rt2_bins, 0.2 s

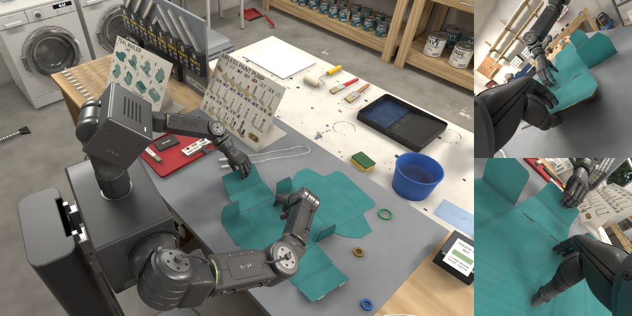R 568 38 12, 1 2 -100, 8 100 2, 81, tips 12 -11 103, 18 88 105, 4 89 104, -10 90 102, -24 88 86. L 516 251 49, 9 -29 -95, -28 91 -31, 19, tips 12 -23 104, 17 -55 106, 3 -55 105, -11 -55 102, -23 -57 92. Base. Camera 9 -597 1089, 36 63 -69, 86 -51 0

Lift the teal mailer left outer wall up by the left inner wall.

0 128 128 128 128 128 128 0 128 128 128 128 128 128 128 128 128 128 128 128 128 128 128 127 113 137 139 130 118 200 128 128 128 128 128 128 128 128 128 128 128 128 128 128 128 128 128 128
